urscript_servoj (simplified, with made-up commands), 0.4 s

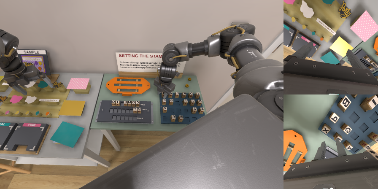R joints 74 51 -102 104 -69 -15 31, 447 -354 68, 0 0 -100, -93 -36 0, 33. L joints 94 2 -133 30 -68 38 118, 701 236 205, 1 0 -100, -10 -100 0, 110. Torso joints 839. Base. Head -28 55. Camera 113 -34 718, 50 -27 -82, -47 -88 0
right: servoj([1.2930, 0.8815, -1.7763, 1.8130, -1.1957, -0.2687, 0.5339])
right: rq_move(180)
left: servoj([1.6322, 0.0375, -2.3260, 0.5158, -1.1940, 0.6704, 2.0617])
left: rq_move(0)
set_torso([0.839])
set_base([0.000, 0.000, 0.0000])
set_head([-0.4949, 0.9680])

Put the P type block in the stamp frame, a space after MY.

right: servoj([1.2303, 0.9983, -1.6857, 1.7395, -1.1964, -0.2462, 1.0818])
left: servoj([1.6320, 0.0372, -2.3273, 0.5149, -1.1933, 0.6716, 2.0616])
set_base([0.000, 0.000, 0.0004])
